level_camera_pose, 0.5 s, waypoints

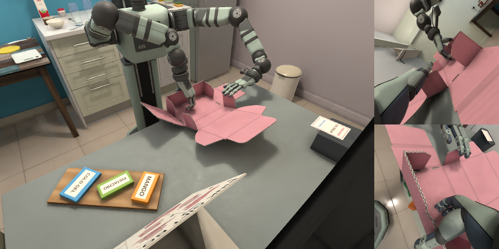R -30 528 782, -35 91 25, 75 43 -50, 74, tips 14 -8 103, 17 77 106, 4 79 105, -10 76 102. L 190 532 791, -37 87 -32, 66 49 56, 24, tips 46 -87 62, 22 -120 82, 4 -129 86, -15 -122 82. Base. Camera 1379, -2 65 76, 100 3 0
R493632445465591525575543450074t500500500i500500500m500500500r500500500 L548633448463587468566549556024t500500500i500500500m500500500r500500500 B500500500

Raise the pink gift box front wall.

R492634445462589526574546451071t498505501i500503500m500501500 L543635454463587468566549557025i500499499r500500499
